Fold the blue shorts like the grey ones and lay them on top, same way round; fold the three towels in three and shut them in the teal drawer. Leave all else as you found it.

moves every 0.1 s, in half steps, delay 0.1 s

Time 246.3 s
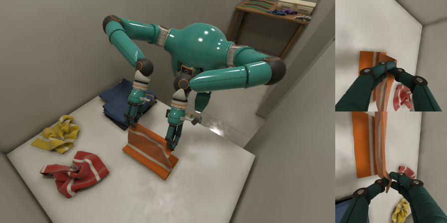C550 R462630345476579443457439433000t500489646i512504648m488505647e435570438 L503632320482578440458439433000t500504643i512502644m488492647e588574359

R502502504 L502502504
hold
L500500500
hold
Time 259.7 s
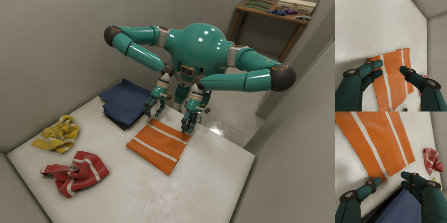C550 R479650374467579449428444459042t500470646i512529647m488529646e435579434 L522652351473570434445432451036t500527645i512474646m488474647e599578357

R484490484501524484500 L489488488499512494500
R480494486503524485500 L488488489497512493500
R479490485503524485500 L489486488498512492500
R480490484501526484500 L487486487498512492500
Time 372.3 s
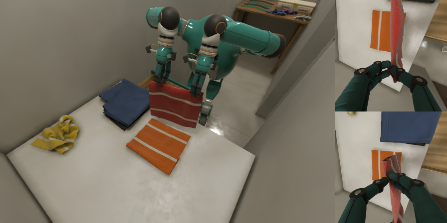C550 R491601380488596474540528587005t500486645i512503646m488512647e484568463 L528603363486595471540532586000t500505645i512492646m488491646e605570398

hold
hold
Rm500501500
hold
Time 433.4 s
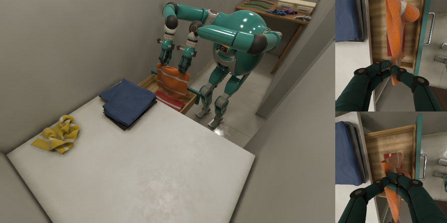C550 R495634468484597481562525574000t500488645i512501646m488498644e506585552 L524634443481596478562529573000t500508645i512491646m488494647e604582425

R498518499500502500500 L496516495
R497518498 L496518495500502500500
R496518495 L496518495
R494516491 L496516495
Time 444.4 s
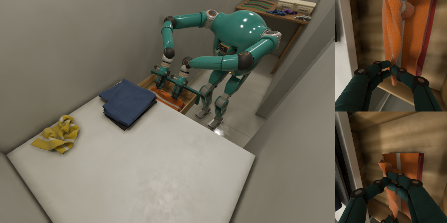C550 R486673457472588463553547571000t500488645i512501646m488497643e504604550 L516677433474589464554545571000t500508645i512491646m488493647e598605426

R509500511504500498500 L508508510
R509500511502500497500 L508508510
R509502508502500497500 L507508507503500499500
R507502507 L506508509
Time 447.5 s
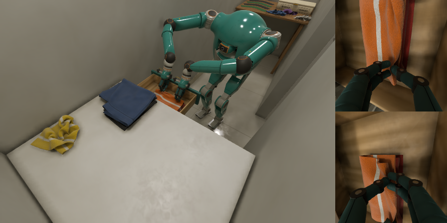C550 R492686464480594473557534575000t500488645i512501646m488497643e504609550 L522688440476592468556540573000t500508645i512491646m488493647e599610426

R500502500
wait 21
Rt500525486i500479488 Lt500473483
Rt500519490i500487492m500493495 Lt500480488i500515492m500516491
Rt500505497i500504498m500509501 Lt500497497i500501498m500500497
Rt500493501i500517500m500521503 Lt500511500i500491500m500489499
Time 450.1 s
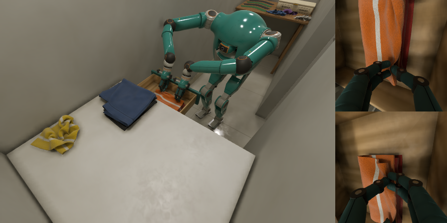C550 R492686464480594473557534575000t500488644i512502646m488498643e504609550 L522688440476592468556540573000t500508645i512491646m488493647e599610426

Rt500490501i500518500m500522503 Lt500513501i500489501m500487500
Rt500488502i500517500m500518502 Lt500515501i500489501m500487501
Rt500495501i500508501m500508501 Lt500506501i500495501m500494501
Ri500502500m500502500 Li500499500
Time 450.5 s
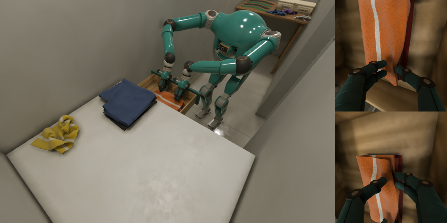C550 R492686464480594473557534575024t500479645i512520646m488520646e504609550 L522688440476592468556540573025t500522645i512480647m488480646e599610426

Rm500499500 Lt500499500
Ri500499500
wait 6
R501492503503500499500 L503494502e501488498
R502484504 L505486506502498501500
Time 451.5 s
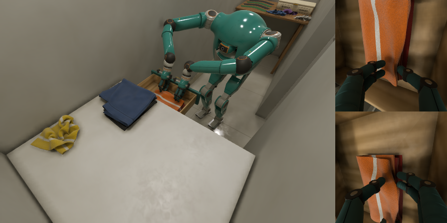C550 R492686464480594473557533575025t500479646i512520646m488520646e504609550 L522688440476592468556540573025t500521645i512480647m488480647e599609426

R503480502 L505480506
R502480504503502499500 L505480503
R499478502504502498500 L502478501501500498500
R498478499502500497500 L500476500504500498500
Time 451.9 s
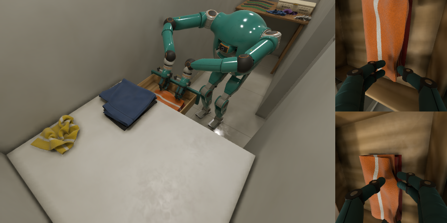C550 R492681465480595475558532575025t500479646i512520646m488520646e504606551 L523684441476592469555539574025t500521645i512480647m488480647e600606425

R498476499502500497500 L500476500505500496500
R498474499 L500476500505500496500
R499474497503500499500 L498474499504500498500
R498476496504500498500 L498474496504500498500
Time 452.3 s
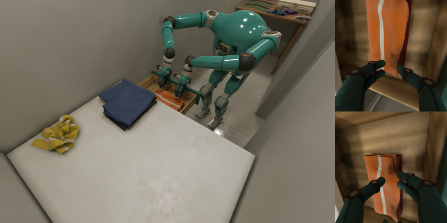C550 R492676465482596477558530576025t500479646i512520646m488520646e504604550 L523678441478593472556536575025t500521645i512480647m488480647e600604425

R496476495 L498474496504500498500
R496476495504500498500e503482492 L498476496503500495500
R496476495 L496476495502500497500
R495476494 L495476497504500498500
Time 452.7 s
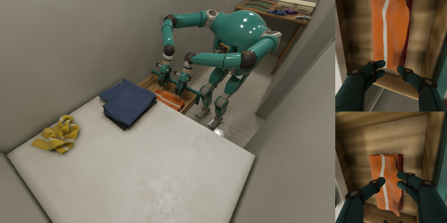C550 R491671464483596479558527577025t500479646i512520646m488520646e505601548 L522673440481595474557532576025t500521645i512480647m488480647e600601424

R493478493501500498500 L495478494504500498500
R493482493 L496482495
R498490496501500498500 L498490496501500498500
hold
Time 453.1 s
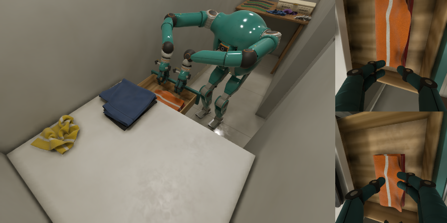C550 R490666463484597480559526577025t500479646i512520646m488520646e505599547 L521668439482595476557530576025t500521645i512480647m488480647e600599425

hold
hold
R496480495t500497500i500503500m500503500 L499480494t500506500i500494500m500494500
R494460491 L498458489
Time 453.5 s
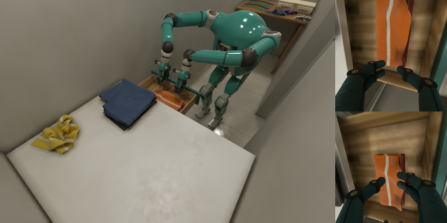C550 R490665462485597480559525577026t500478646i512521646m488520646e505598547 L521667439482596476557530576027t500523645i512479647m488479647e600599425

R493446488499500502500i500502500 L497444486
R492444487 L497442486501500498500
R490440486 L497438483
R491436484 L495436482
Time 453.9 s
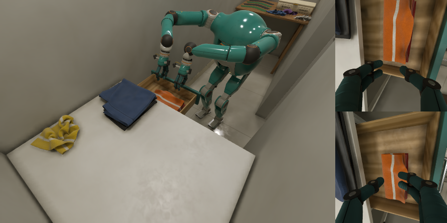C550 R488652459484597479558526577030t500476646i512523646m488523646e506593545 L521654435483596477557529577037t500527645i512474647m488474647e602592424

R493436485499500502500 L495434482501502498500
R490436486 L498434482
R490438486 L497436483
R492442487 L497440483
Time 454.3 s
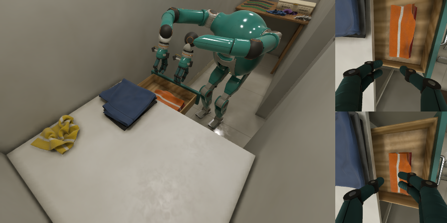C550 R487638456484596479558527577030t500476646i512523646m488523646e509588541 L520639431483596477558528576037t500527645i512474647m488474647e602586425

R493446488499500502500 L497446486
R494454491 L496454488502500501500
R496474495 L497472493
hold
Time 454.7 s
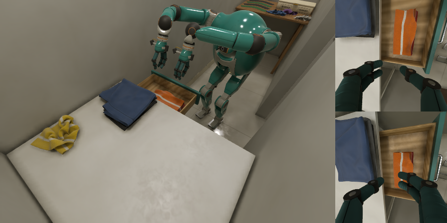C550 R486628454483596478558528577030t500476646i512523646m488523646e511584538 L519630429483596478558528577037t500527645i512474647m488474647e602582426

R498500499 L500500500
hold
hold
B501499501
B505497506
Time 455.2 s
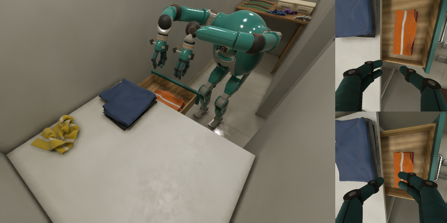C550 R485628454483596478558528577030t500476646i512523646m488523646e511584538 L519630429483596478558528576037t500527645i512474647m488474647e602582426

B512492516
B521486528
B530481540
B538477549
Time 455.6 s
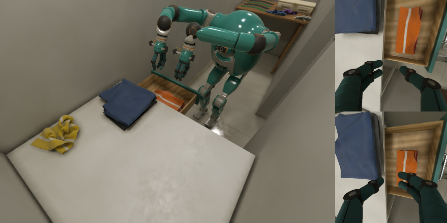C550 R484628444484596477553528580030t500476646i512523646m488523646e501584526 L519629421484596477553528580037t500527645i512474647m488474647e602582422

L497504498501500498500 B544474557
B549472563
L498502499 B553470567
B554469570
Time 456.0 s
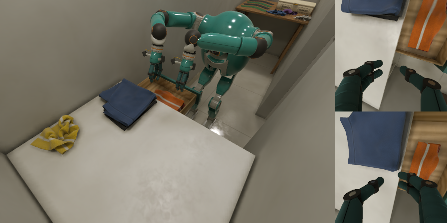C550 R481628413489596475537528589030t500476646i512523646m488523646e483584496 L519630397489596475538528588037t500527645i512474647m488474647e600582413

B554468570
B553469568
B550471565
B545474559
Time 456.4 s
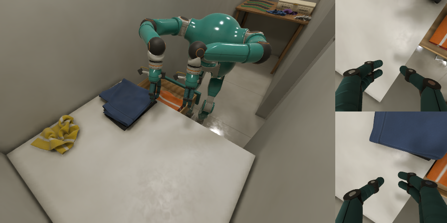C550 R484628376495596473518527595030t500476646i512523646m488523646e469584459 L526630369495596473518528594037t500527645i512474647m488474647e602582402

B539477552
B532481542
B525485532
B516490521
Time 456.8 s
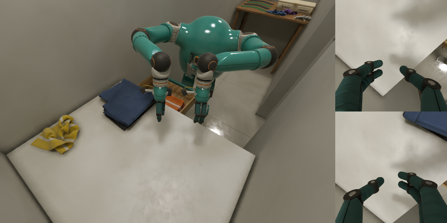C550 R492629352499596473503527596030t500476646i512523646m488523646e465584434 L534630350499596473504527596037t500527645i512474647m488474647e604582396

B507495510
hold
hold
hold
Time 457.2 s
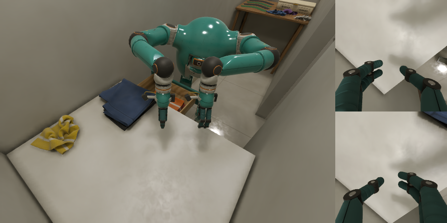C550 R494628348500596472501528596030t500476646i512523646m488523646e465584431 L536630347499596473501527596037t500527645i512474647m488474647e604582395

hold
hold
hold
hold
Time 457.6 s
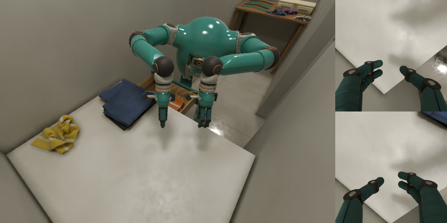C550 R494628348500596472501528596030t500476646i512523646m488523646e465584431 L536630347499596472501528596037t500527645i512474647m488474647e604582395

R477500501499498504500
R452500503500498507500
R441502505500498507500
R438502506500496510500
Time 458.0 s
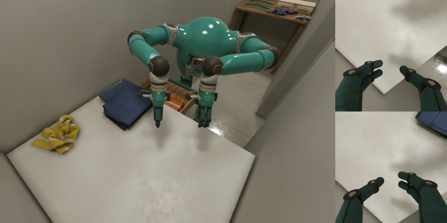C550 R485629348496596472498528596030t500476646i512523646m488523646e461584433 L536630347499596472501528596037t500527645i512474647m488474647e604582395

R436502505499496512500
R433502505499498512500
R429502507500496510500
R427504508500496510500
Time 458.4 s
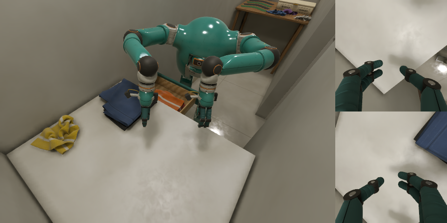C550 R470629350489595472493528596030t500476646i512523646m488523646e456584436 L536630347499596472501528596037t500527645i512474647m488474647e604582395

R426506510499496512500
R426506510501496513500
R423506510501496513500
R422506512498496513500
